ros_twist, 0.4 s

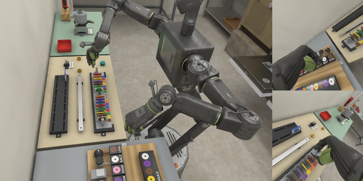R 473 -209 137, 3 17 -98, 29 -95 -16, 17, tips 15 31 124, 24 63 125, 6 63 126, -10 40 66, -21 39 60. L 381 364 206, 1 0 -100, -100 0 -1, 0, tips 15 -42 124, 24 -50 125, 6 -50 125, -10 -42 60, -22 -40 55. Base. Camera 594 897 947, -27 -69 -67, -96 28 9

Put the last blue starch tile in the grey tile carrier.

right_twist: {linear: {x: 0.170, y: -0.051, z: -0.015}, angular: {x: 0.15, y: -0.32, z: 1.16}}
right_gripper: {position: 0.018}
right_thumb: {thumb_x: 0.000, thumb_y: 0.000, thumb_z: 0.000}
right_index: {index_x: 0.000, index_y: 0.000, index_z: 0.000}
right_middle: {middle_x: 0.000, middle_y: 0.000, middle_z: 0.000}
right_ring: {ring_x: 0.000, ring_y: 0.000, ring_z: 0.000}
right_little: {little_x: 0.000, little_y: 0.000, little_z: 0.000}
left_twist: {linear: {x: 0.002, y: -0.001, z: 0.000}, angular: {x: 0.00, y: 0.00, z: 0.00}}
left_gripper: {position: 0.000}
left_thumb: {thumb_x: 0.000, thumb_y: 0.000, thumb_z: 0.000}
left_index: {index_x: 0.000, index_y: 0.000, index_z: 0.000}
left_middle: {middle_x: 0.000, middle_y: 0.000, middle_z: 0.000}
left_ring: {ring_x: 0.000, ring_y: 0.000, ring_z: 0.000}
left_little: {little_x: 0.000, little_y: 0.000, little_z: 0.000}
cmd_vel: {linear: {x: 0.000, y: 0.000}, angular: {z: 0.000}}
